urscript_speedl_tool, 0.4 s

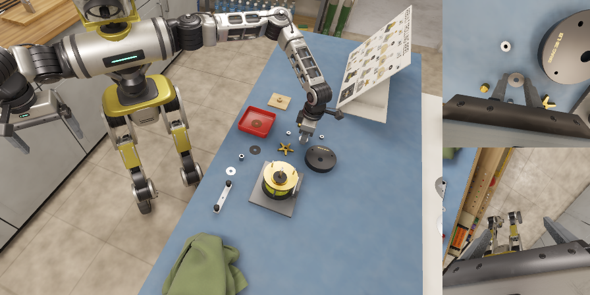R -408 484 397, 0 100 0, -93 0 -36, 110. L 294 781 639, 0 100 0, -41 0 -91, 33. Base. Camera 793, -2 79 61, 100 2 0

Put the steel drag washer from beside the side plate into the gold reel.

speedl(in_tool([0.000, 0.000, 0.000, 0.00, 0.00, 0.00]), a=5) # right
rq_move(0) # right
speedl(in_tool([0.000, 0.000, -0.097, 0.00, 0.00, 0.00]), a=5) # left
rq_move(187) # left
set_base([0.000, 0.000, 0.000])
